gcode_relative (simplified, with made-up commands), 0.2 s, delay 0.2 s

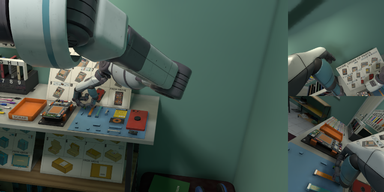R 693 -116 10, 0 0 -100, 19 98 0, 0, tips 24 47 133, 28 68 136, 8 54 86. L 726 -4 509, 0 0 -100, -100 0 0, 119, tips 22 14 152, 30 -130 154, 6 -130 154. Camera -634 -375 707, 91 -1 -42, 2 -100 7

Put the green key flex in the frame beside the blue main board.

T1 G91 G1 X-6.5 Y7.3 Z17.9
T1 M100 (middle) 0.0 0.1 -1.5
